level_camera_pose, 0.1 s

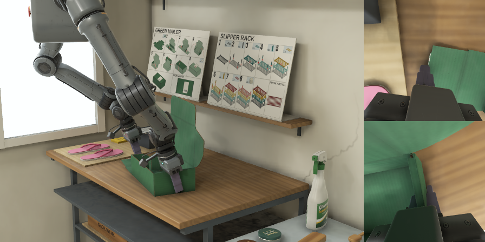R -18 673 1858, 27 96 11, 38 0 -93, 13. L -189 672 2267, 30 95 9, 38 -4 -92, 0. Base. Camera 695, 0 23 97, 100 0 0
R495668714527596511538500407013 L453668817530595509538496408000 B500500500

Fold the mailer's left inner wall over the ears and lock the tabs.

R495670714528595512538500408000 L453665815534594500538486409000
